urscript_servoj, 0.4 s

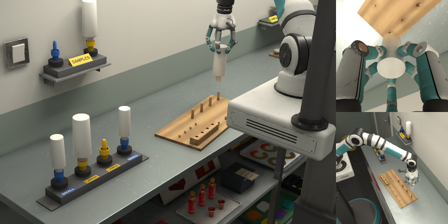R joints 36 44 76 0 60 -36, 586 -377 244, 1 0 -100, 100 0 1, 43, tips 0 -29 146, 26 -9 146, 18 23 146, -18 25 146, -30 -10 146. Torso joints 820. Base. Camera -490 1265 865, 57 -70 -42, -76 -64 4
servoj([0.6241, 0.7671, 1.3232, 0.0031, 1.0444, -0.6233])
rq_move(185)
set_thumb([0.000, -0.029, 0.146])
set_index([0.026, -0.009, 0.146])
set_middle([0.018, 0.023, 0.146])
set_ring([-0.018, 0.025, 0.146])
set_little([-0.030, -0.010, 0.146])
set_torso([0.820])
set_base([0.000, 0.000, 0.0000])

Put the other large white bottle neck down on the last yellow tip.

servoj([0.5183, 0.5761, 1.5032, -0.0001, 1.0649, -0.5247])
rq_move(209)
set_thumb([0.000, -0.014, 0.139])
set_index([0.007, -0.002, 0.135])
set_middle([0.003, 0.005, 0.136])
set_ring([-0.005, 0.007, 0.135])
set_little([-0.007, -0.003, 0.136])
